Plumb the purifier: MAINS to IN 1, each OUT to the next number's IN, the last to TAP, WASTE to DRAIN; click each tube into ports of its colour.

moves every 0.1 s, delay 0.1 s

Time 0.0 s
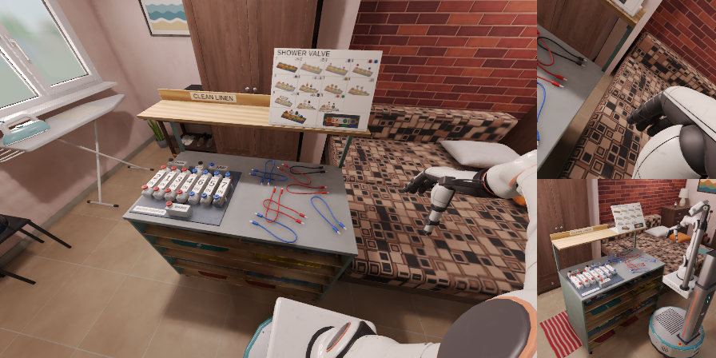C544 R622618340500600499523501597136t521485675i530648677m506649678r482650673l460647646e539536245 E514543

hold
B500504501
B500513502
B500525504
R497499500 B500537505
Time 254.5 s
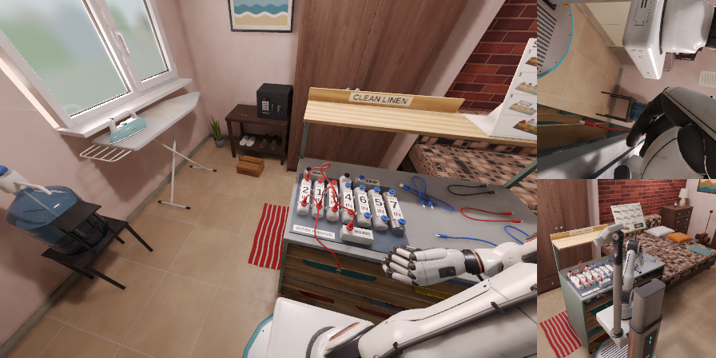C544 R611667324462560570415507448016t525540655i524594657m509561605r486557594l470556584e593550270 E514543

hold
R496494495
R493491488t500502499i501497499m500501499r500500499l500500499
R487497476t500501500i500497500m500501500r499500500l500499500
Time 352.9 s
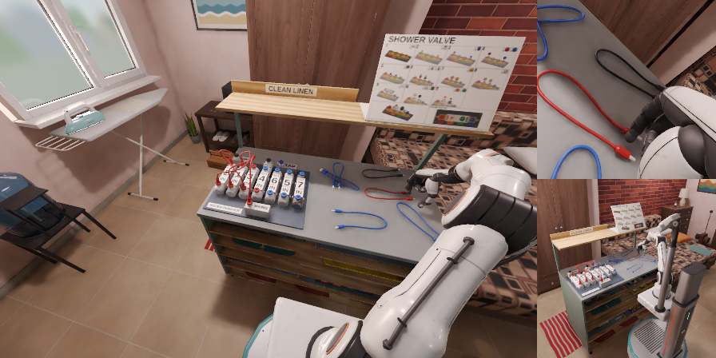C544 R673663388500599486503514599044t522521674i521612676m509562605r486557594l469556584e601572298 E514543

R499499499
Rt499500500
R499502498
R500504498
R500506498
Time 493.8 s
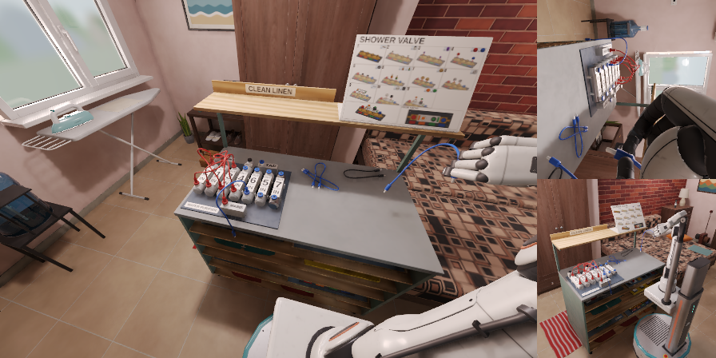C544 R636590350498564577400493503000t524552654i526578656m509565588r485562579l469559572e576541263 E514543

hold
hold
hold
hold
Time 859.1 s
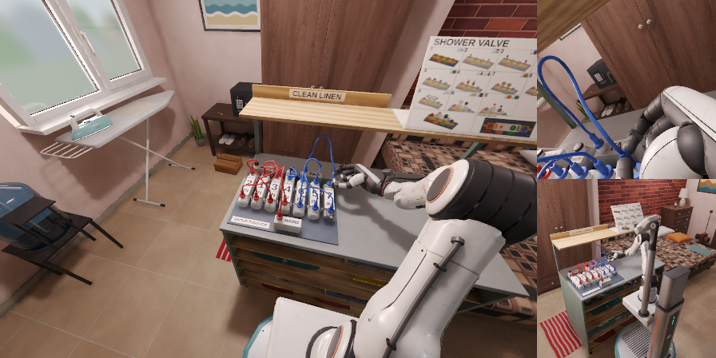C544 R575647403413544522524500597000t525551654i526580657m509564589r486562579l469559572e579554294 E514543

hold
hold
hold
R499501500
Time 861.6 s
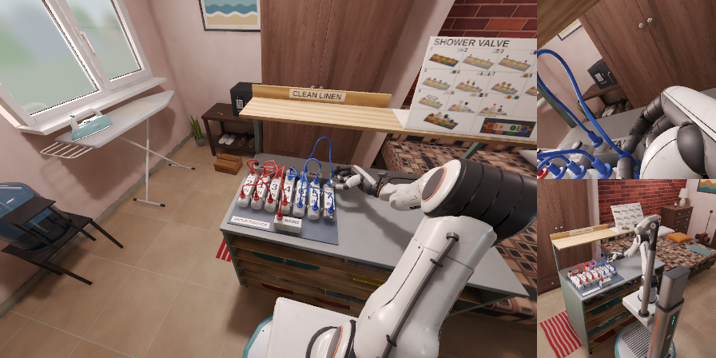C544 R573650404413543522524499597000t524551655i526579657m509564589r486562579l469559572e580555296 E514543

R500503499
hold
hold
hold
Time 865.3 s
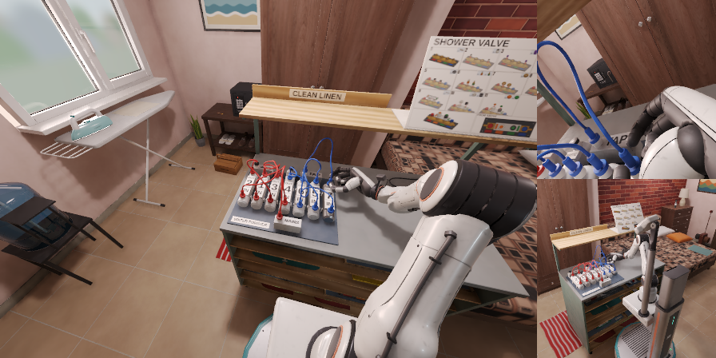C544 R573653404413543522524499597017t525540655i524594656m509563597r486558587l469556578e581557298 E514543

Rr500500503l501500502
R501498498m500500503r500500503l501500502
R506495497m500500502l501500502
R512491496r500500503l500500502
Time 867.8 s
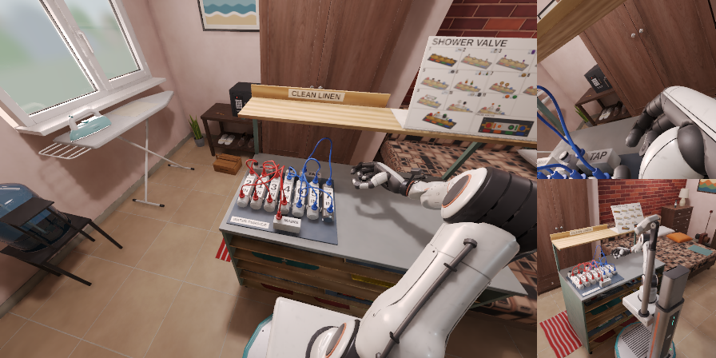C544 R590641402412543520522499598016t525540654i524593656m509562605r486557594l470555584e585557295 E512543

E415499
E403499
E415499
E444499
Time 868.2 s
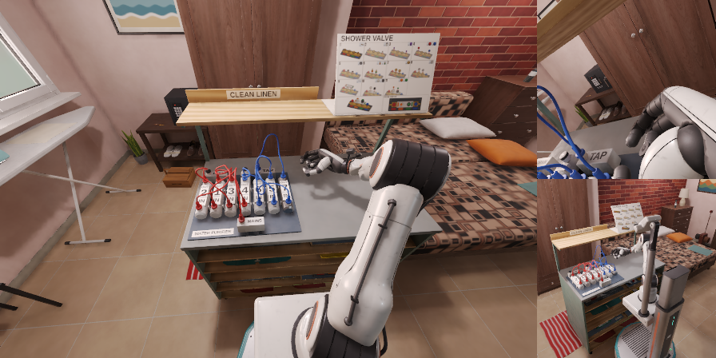C543 R523641422411543487485499599016t525540654i524593656m509562605r486557594l470555584e557557320 E491543

hold
hold
hold
hold
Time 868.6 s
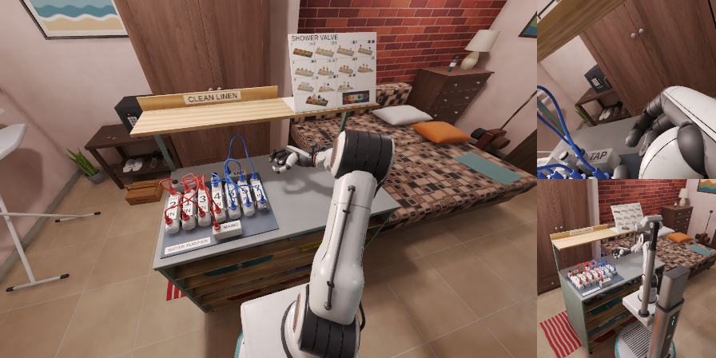C543 R504641423412543478475499597016t525540654i524593656m509562605r486557594l470555584e548557325 E485543

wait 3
B500496500
B500489500
B501480500
B501472500
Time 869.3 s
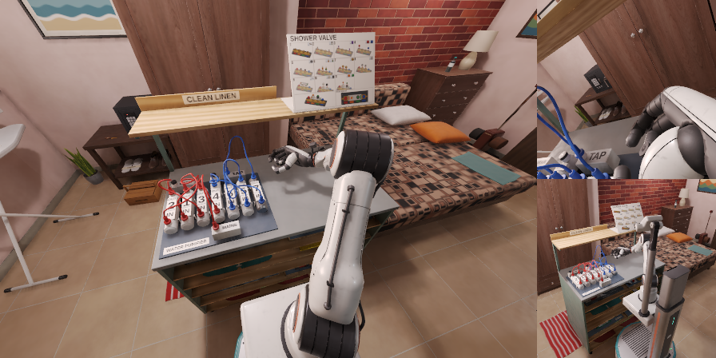C543 R504641423413543478475499597016t525540654i524593656m509562605r486557594l470555584e550557326 E485543

B501465500
B500459500
B501453500
B501447501
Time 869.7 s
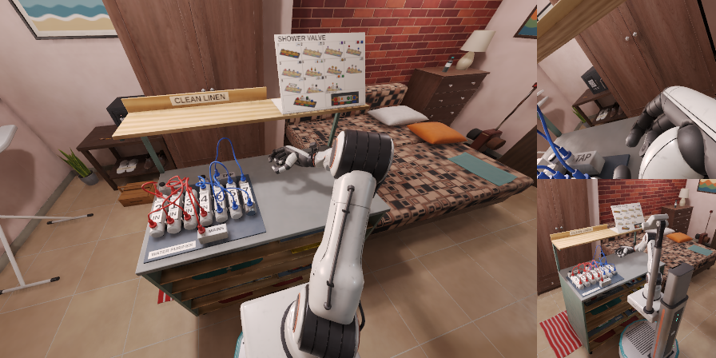C543 R504641423413543478475499597016t525540654i524593656m509562605r486557594l470555584e551557326 E485543

B501441501
R501499499 B501437500
B502433500
B502431500
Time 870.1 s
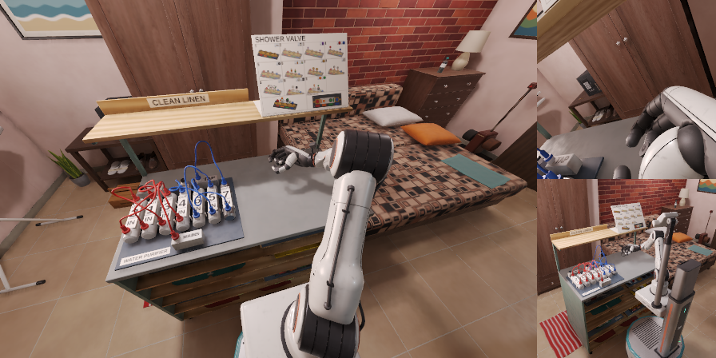C543 R504641423413543478475499597016t525540654i524593656m509562605r486557594l470555584e548557325 E485543

B501429500
B501429500
B501428501
B502430501
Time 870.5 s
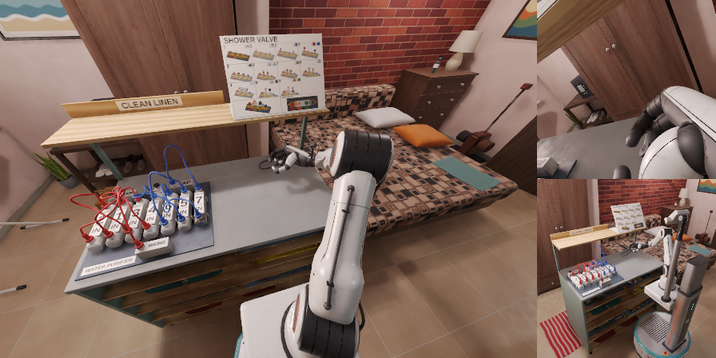C543 R504641423412543478475499597016t525540654i524593656m509562605r486557594l470555584e551557326 E485543

B502432500
B501436500
B501439500
B501443500
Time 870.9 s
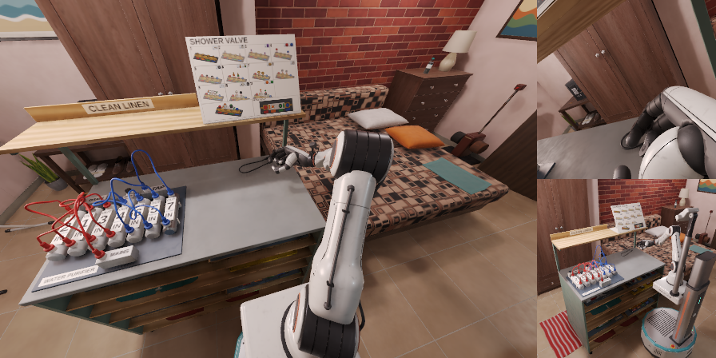C543 R504641423412543478475499597016t525540654i524593656m509562605r486557594l470555584e551557326 E485543

B501448500
B501454501
B501461501
B501467500
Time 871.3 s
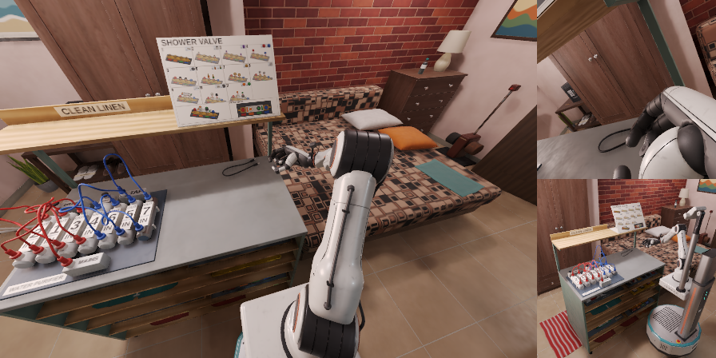C543 R503641423412543478475499597016t525540654i524593656m509562605r486557594l470555584e547557325 E485543

B501475500
B500484500
B500491500
hold
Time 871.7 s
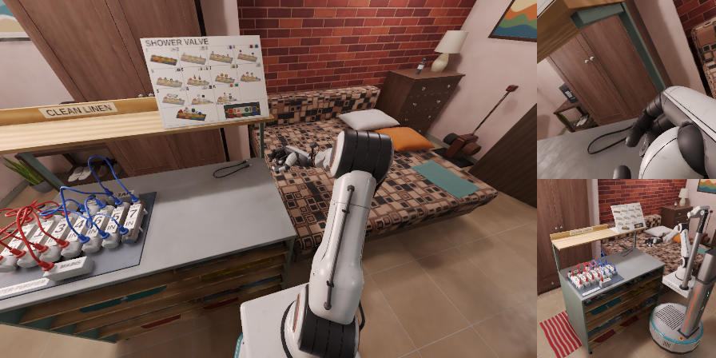C543 R503641422412543478475499597016t525540654i524593656m509562605r486557594l470555584e548557325 E485543

hold
hold
hold
hold
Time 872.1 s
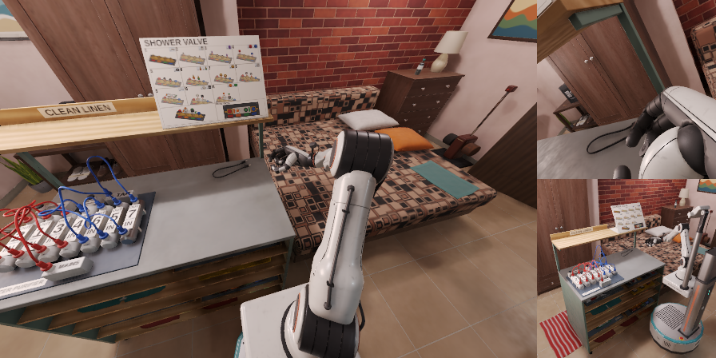C543 R504641423412543478475499597016t525540654i524593656m509562605r486557594l470555584e548557325 E485543

R497498489502500495500
R492496479505499490500
R485493473508498484500
R479494473510498479500
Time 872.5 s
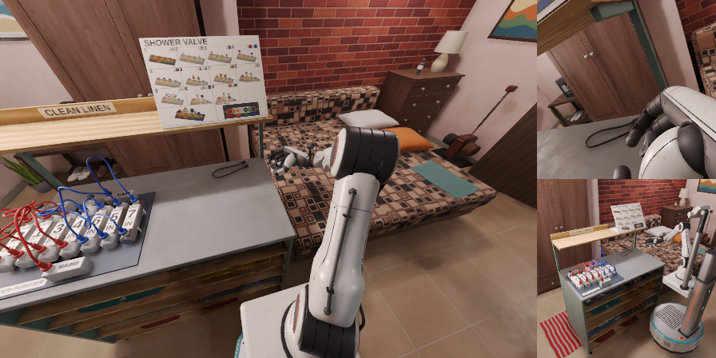C543 R501641416419556480474496596016t525540654i524593656m509562605r486557594l470555584e544549316 E485543

R473495482511498476500
R469496491512497475500
R468497499512497474500
R471497503512498475500
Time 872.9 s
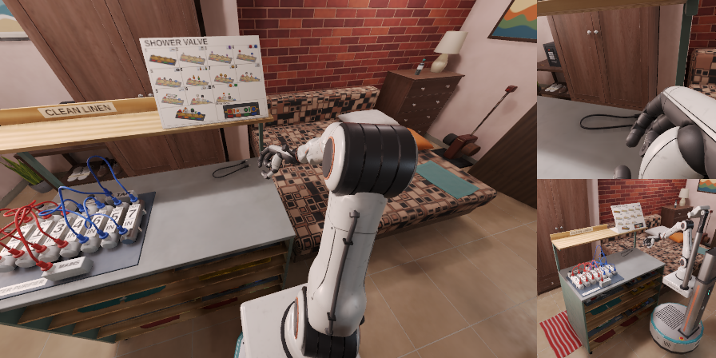C543 R490641412446583490468490594016t525540654i524593656m509562605r486557594l470555584e534541300 E485543

R472497505512498475500
R473497506512498475500
R478497506511498479500
R482497506509499483500
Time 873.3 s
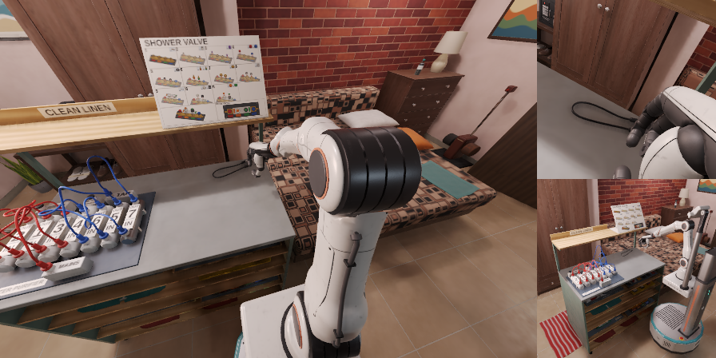C543 R481641415478597504461487591016t525540654i524593656m509562605r486557594l470555584e529539293 E485543

R485499506508499485500
R487499505507499487500
R489499505506499489500
R490499505505499491500
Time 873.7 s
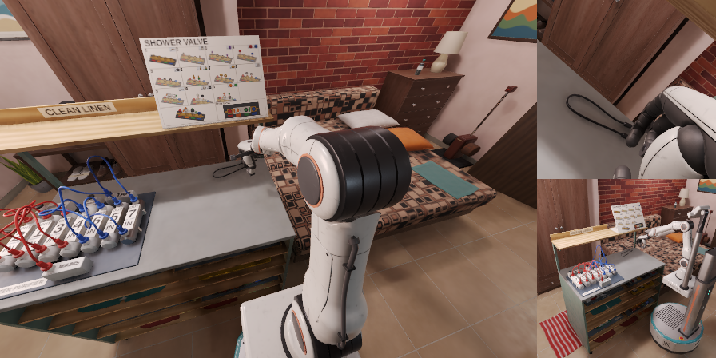C543 R476641419497599514457486589016t525540654i524593656m509562605r486557594l470555584e525539293 E485543

R490500505505499491500
R491500504505499490500
R491500505505499490500
R491499507505499489500
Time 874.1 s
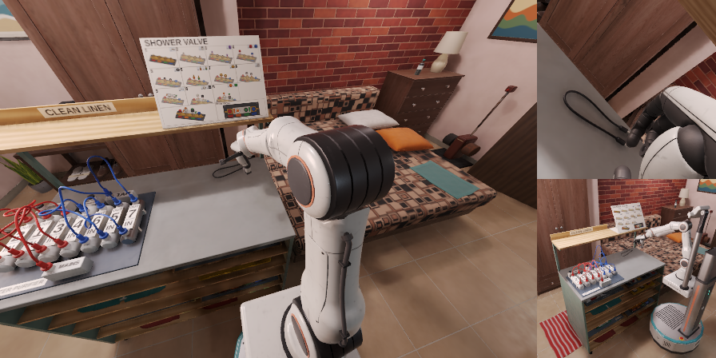C543 R473641421509598520454486588016t525540654i524593656m509562605r486557594l470555584e523539294 E485543

R491500508505500489500
R491500508506499489500
R490500509507499488500
R487500515508499484500
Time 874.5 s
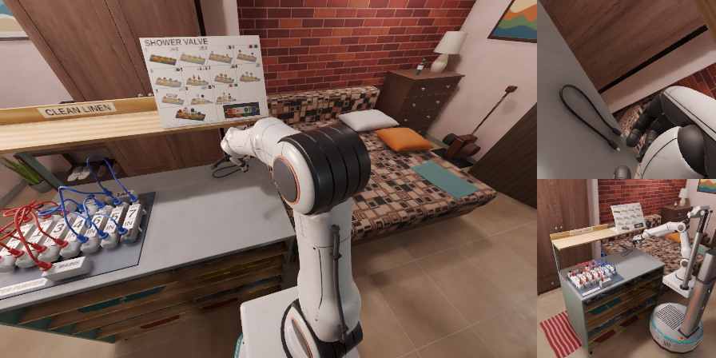C543 R468641426527592529450488586016t525540654i524593656m509562605r486557594l470555584e517542298 E485543

R484501520510498480500
R484505524511498479500
R487507525510498481500
R496511521508498486500
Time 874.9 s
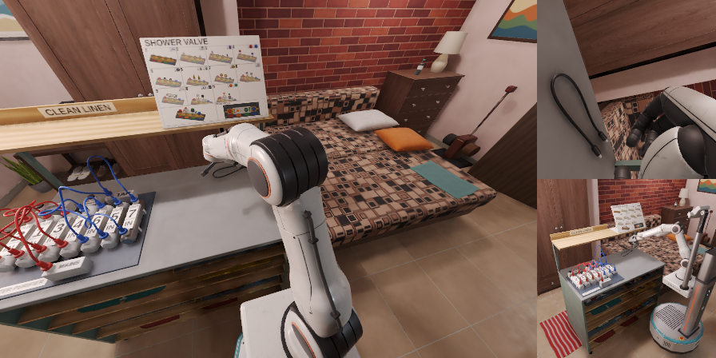C543 R463642435547579540446491583016t525540654i524593656m509562605r486557594l470555584e509546305 E485543

R506513514505499492500
R510509507
hold
hold
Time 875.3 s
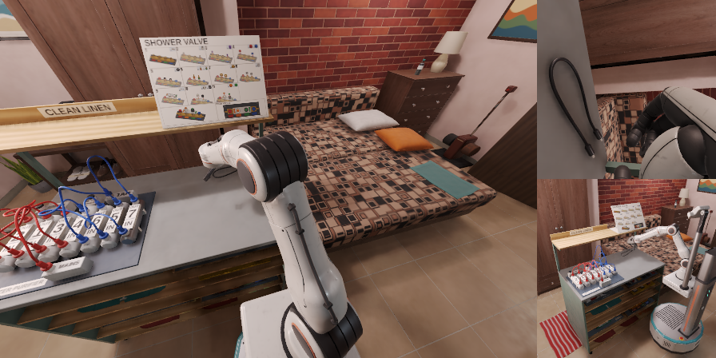C543 R465646441555571544444492582016t525540654i524593656m509562605r486557594l470555584e504551311 E485543

hold
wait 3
R502499500
hold
R502499499
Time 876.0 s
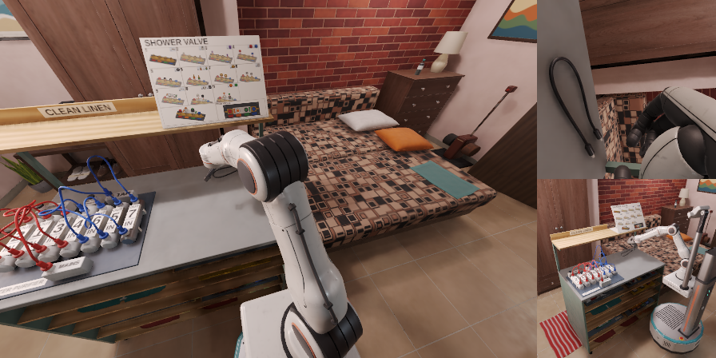C543 R465646441555571545444492582016t525540654i524593656m509562605r486557594l470555584e504551311 E485543

hold
hold
R506505505499500501500t500504500i501497500
R512513511498499503500t500503499i501497499m500500499
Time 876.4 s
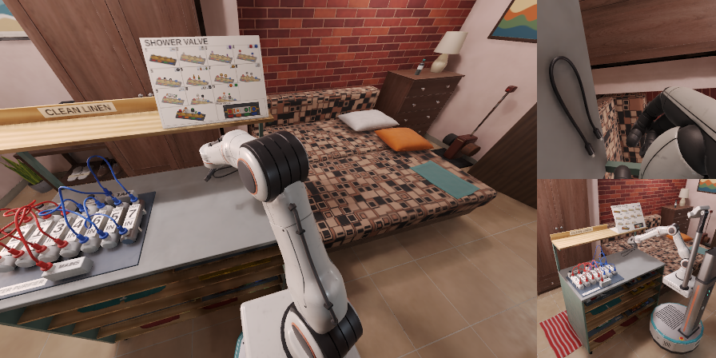C543 R465646441555571545444492582016t525540654i524593656m509562605r486557594l470555584e504552312 E485543

R518520517495499507500t500501500i500498500m499500500
R520523521494499511500t500501500i500498500
R520524522493499512500t500504499i500495498m500500497r500501497l500501497
R518522521494499511500t500499500i500499500m500500501r500501500l501500500
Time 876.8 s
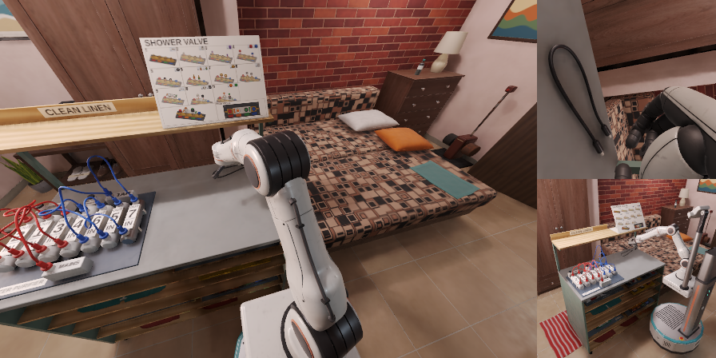C543 R471655447548578540444492582012t525542654i525591656m508562605r486557594l470555584e507554317 E485543

R511518518496499508500t500503499i500496499m500500499r500500499l500500499
R504515515497499505500t500499501i500502501m500501502r500500502l500500502
R499511511m500501501l500500501
R499508509500500501500
